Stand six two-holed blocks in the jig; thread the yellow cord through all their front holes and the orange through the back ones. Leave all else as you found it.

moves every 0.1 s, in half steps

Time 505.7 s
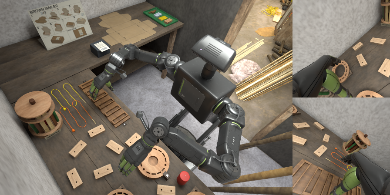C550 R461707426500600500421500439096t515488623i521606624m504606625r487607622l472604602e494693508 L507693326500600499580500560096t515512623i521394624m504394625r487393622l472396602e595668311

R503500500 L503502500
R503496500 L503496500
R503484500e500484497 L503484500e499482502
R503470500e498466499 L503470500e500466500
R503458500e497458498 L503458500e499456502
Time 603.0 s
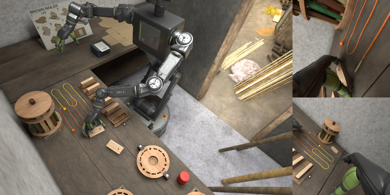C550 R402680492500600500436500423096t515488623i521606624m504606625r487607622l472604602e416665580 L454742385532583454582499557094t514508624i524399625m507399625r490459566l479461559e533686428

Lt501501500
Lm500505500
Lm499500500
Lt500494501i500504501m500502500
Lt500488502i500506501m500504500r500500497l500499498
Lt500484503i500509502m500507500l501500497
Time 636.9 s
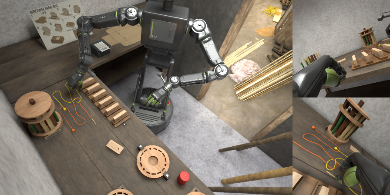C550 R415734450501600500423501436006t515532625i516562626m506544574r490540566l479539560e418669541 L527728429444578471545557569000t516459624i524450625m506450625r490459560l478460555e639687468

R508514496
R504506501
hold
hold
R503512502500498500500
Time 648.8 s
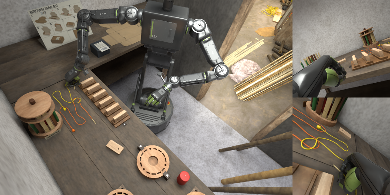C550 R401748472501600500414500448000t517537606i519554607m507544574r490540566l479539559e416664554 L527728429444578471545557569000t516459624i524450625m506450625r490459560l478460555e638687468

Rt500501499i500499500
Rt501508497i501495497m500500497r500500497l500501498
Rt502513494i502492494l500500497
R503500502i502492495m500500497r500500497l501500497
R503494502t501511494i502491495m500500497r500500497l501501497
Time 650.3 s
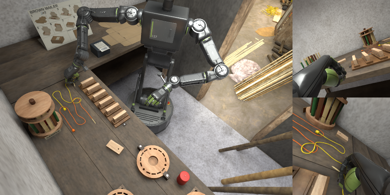C550 R401740473501600500414501448000t518537606i520552607m507545563r490542557l478541551e416661556 L527728429444578471545557569000t516459624i524450625m506450625r490459560l478460555e639687468

Rr500502499
R500496507498498499500 L497502508
R496488519498496499500 L487502518
R490480533498492499500 L475500534
R490474543497490498500 L462500547
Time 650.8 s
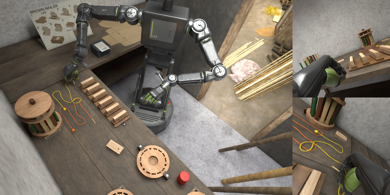C550 R399737477502600499417501445000t518537606i520552607m507545563r490543556l478541551e416658560 L523728434444578471545558569000t516459624i524450625m506450625r490459560l478460555e636688468

R495474554495488496500 L452502557
R503478562495488496500 L448504563
R511486568495488496500 L448504563
R522494571495488496500 L448502563
R531502566497488498500 L447502565
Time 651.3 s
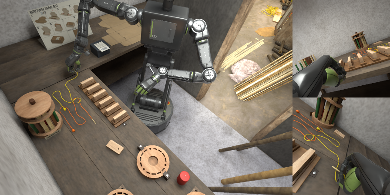C550 R401733495506600495423501436000t518537606i520552607m507545563r490543556l478541551e420643575 L507728450444578471544558569000t516459624i524450625m506450625r490459560l478460555e622696467

R539510554497488498500 L446502562
R543514530497490498500 L446502562
R542518501 L446500562
R539522482 L445502564501500498500
R535520474500500500500 L445502564
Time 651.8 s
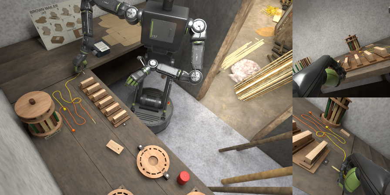C550 R412737497507600494427501431000t518537606i520552607m507545563r490543556l478541551e421641578 L492728467445578471545557569000t516459624i524450625m506450625r490459560l478460555e604704470

R530514470 L450502560
R528510469 L455502556
R527508470 L462502547
R524506475 L473500532
R516504485 L486500519e480512517
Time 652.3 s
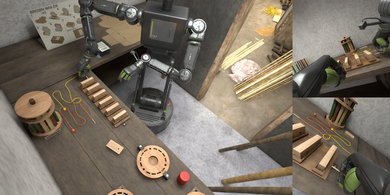C550 R418739490507600494427501431000t518537606i520552607m507545563r490543556l478541551e418648572 L481728479445578471545557569000t516459624i524450625m506450625r490459560l478460555e589709476

R509502494 L497502508
hold
hold
hold
R505504496498496499500
R509504492497494498500
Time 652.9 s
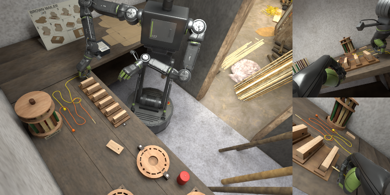C550 R419740489508599493428501430000t518537606i520552607m507545563r490543556l478541551e418649571 L480728479445578471545557569000t516459624i524450625m506450625r490459560l478460555e588711477

R510504490
R512502491500498500500
R513500490500498500500
R515500486
R516502485
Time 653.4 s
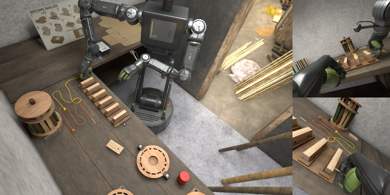C550 R422740485509599493430501429000t518537606i520552607m507545563r490543556l478541551e417651569 L480728479445578471545557569000t516459624i524450625m506450625r490459560l478460555e588711477

R518502483
R516500485
R515500486
hold
hold
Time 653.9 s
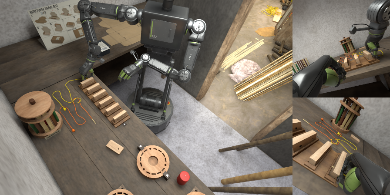C550 R425740482509599493430501429000t518537606i520552607m507545563r490543556l478541551e417654566 L480728479445578471545557569000t516459624i524450625m506450625r490459560l478460555e588711477

R503502502
hold
Rt500509495i501493495
Rt500503499i500497499
Rt500499500i500501500
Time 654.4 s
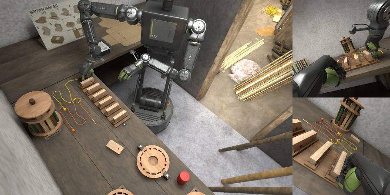C550 R425740482509599493430501429000t518537606i519552607m507545563r490543556l478541551e417654566 L480728479445578471545557569000t516459624i524450625m506450625r490459560l478460555e588711477

Rt500497500i500503500
Rt500494500i500506500
R502500501i499509500m500499505r500498504l500500503
Rt500497500m500498507r500499503l500499503
Rm500499507r500498507l501498506
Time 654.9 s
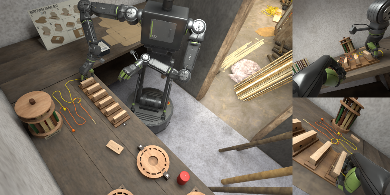C550 R425740482509599493430501429005t518532606i518561607m507543569r490542559l478541554e417654566 L480728479445578471545557569000t516459624i524450625m506450625r490459560l478460555e588711477

Rm499500506r500499504l500499503
R500494503503502502500r500500504l500500503
R499488504506502505500m500500503r500500502l500500502
R496484509505504506500r500500502
R490486513507504508500r500500502
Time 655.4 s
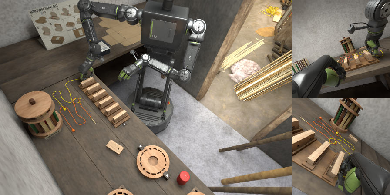C550 R424737483505600497428501430006t518532606i518562607m506543574r490541565l478540558e417653566 L480728479445578471545557569000t516459624i524450625m506450625r490459560l478460555e588711477

R492490514507504508500r500500502l501500501
R494492511505502506500r500499501
R495496506
Rl500499501
hold
hold
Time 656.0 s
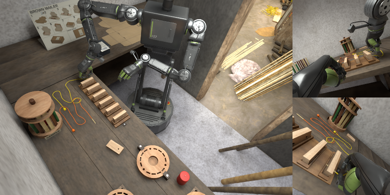C550 R422736485501600500427501431006t518532606i518562607m507543574r490540566l479539560e417652567 L480728479445578471545557569000t516459624i524450625m506450625r490459560l478460555e588711477

Rt500500502i499501503
Rt500494508i497510511
Rt501481516i497526517
Rt499464515i498535513
Rt500465508i500529504
Rt498477501i501515499
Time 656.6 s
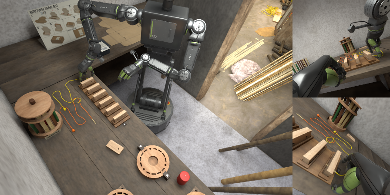C550 R422736485501600500427501431058t517498625i515599626m507543574r490540566l479539560e417652567 L480728479445578471545557569000t516459624i524450625m506450625r490459560l478460555e588711477

Rt498490498i501507498
Ri500503499
hold
hold
Rt500506501i500494501
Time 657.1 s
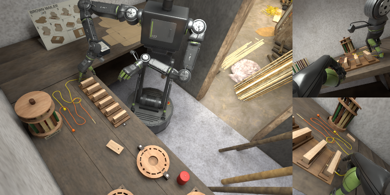C550 R422736485501600500427501431070t516488623i515605624m507543574r490540566l479539560e417652567 L480728479445578471545557569000t516459624i524450625m506450625r490459560l478460555e588711477

Rt500518502i500482502
hold
Rt500513500i500487500
Rt500512500i500489500
Rt500513500i500489500
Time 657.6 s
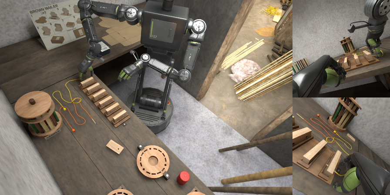C550 R422736485501600500427501431036t516511625i515582626m507543574r490540566l479539560e417652567 L480728479445578471545557569000t516459624i524450625m506450625r490459560l478460555e588711477

Rt500513500i500488500
Rt500510500i500488500
Rt500509500i500488500
Rt499509500i500489500
Rt500509500i500494500
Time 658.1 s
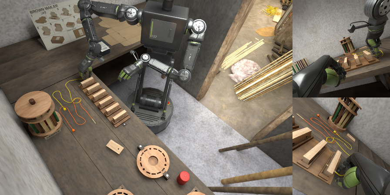C550 R422736485501600500427501431011t515527625i515564626m507543574r490540566l479539560e417652567 L480728479445578471545557569000t516459624i524450625m506450625r490459560l478460555e588711477

Rt500504500i500496500
Rt500501499i500497499
Rt500502500i500499500
hold
R502506504
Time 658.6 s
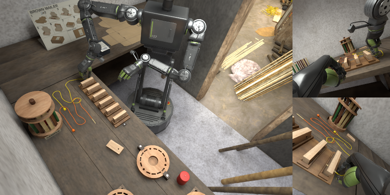C550 R422736485501600500427501431006t515532625i515562626m507543574r490540566l479539560e417652567 L480728479445578471545557569000t516459624i524450625m506450625r490459560l478460555e588711477

R499514504
R498516506
R498514506
R499510504
hold
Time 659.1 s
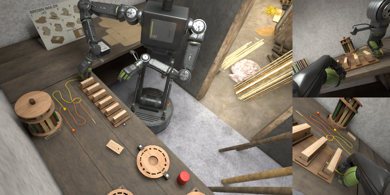C550 R421739486501600500427501431005t515532625i515562626m507543574r490540566l479539560e417653566 L480728479445578471545557569000t516459624i524450625m506450625r490459560l478460555e588711477

hold
R503500502t500504500i501495500
Rt500506500i501494500
R502500504i501493500
Rt499506500i500494500
R502500501t500506500i501494499
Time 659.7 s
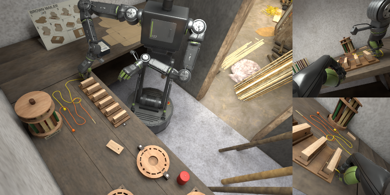C550 R421739486501600500427501431000t515538625i516555626m507543574r490540566l479539560e417653567 L480728479445578471545557569000t516459624i524450625m506450625r490459560l478460555e588711477

R503500500t500506499i501493498
R507496498497502500500t500508499i501493498
R508492496496502499500t499506499i500497499
R509490494497500498500t500504499i501496499m500500499l500501499
R510492493498500496500r500500499
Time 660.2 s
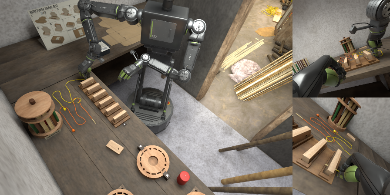C550 R422738485502600498427500432000t515541626i516555627m507543574r490540566l478539560e417653567 L480728479445578471545557569000t516459624i524450625m506450625r490459560l478460555e588711477

R514494491497500498500i501494498
R516496489497500498500m500500499l501500499
R513498490497500498500
R512498491497500498500r500500499
R509500494497500498500
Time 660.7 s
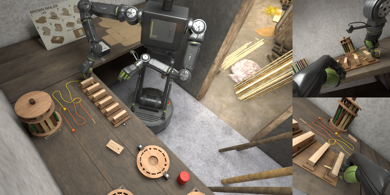C550 R426736482505600495427500432000t515541625i516555626m507543573r490540565l479539558e417654566 L480728479445578471545557569000t516459624i524450625m506450625r490459560l478460555e588711477

hold
hold
hold
R502498501t500503499i501496499 L502496501499500502500
Rt500498499i500500499r500500501l500500501 L503494500498500503500
